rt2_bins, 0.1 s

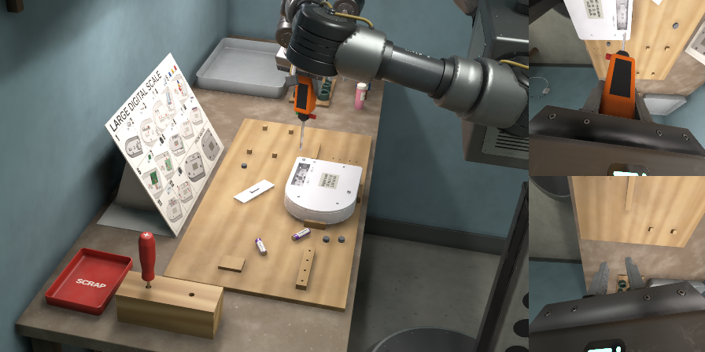R 443 -292 199, 4 -13 -99, 94 33 0, 30. L 491 -33 270, -14 -48 -87, 96 -27 0, 42. Base. Camera 311 1421 936, 16 -83 -53, -98 -21 5

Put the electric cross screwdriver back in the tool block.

0 128 128 128 128 128 128 185 132 146 129 128 128 144 180 128 128 128
